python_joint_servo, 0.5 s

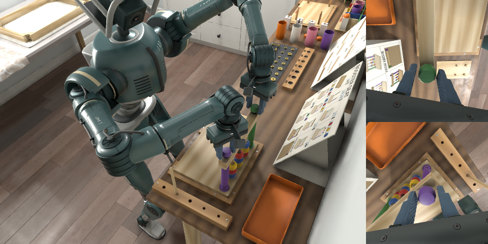R joints 102 31 -91 93 -79 95 -89, 475 -118 234, -1 0 -100, -49 -87 0, 38. L joints 126 22 -124 92 -56 73 130, 475 101 236, 0 0 -100, -97 25 0, 38. Torso joints 403. Base. Camera 707 -629 943, -42 56 -72, 84 54 -7
right.servo_j([1.773, 0.548, -1.580, 1.627, -1.386, 1.658, -1.546])
right.gripper.move(0.038)
left.servo_j([2.196, 0.379, -2.165, 1.604, -0.977, 1.278, 2.276])
left.gripper.move(0.038)
torso.move(0.403)
base.move(0.000, 0.000, 0.000)

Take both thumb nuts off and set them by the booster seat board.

right.servo_j([1.828, 0.545, -1.655, 1.624, -1.340, 1.614, -0.426])
left.servo_j([2.082, 0.433, -2.004, 1.597, -1.101, 1.385, 1.202])
